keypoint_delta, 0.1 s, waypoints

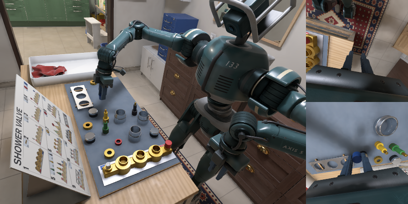R -181 542 742, -11 99 -7, 53 0 -85, 27. L 274 505 339, 0 100 0, 54 0 -84, 24. Base. Camera 649, 8 59 80, 99 -13 0

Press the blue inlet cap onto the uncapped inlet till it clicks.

R514477446504500491499500509 L500500500 B500500500
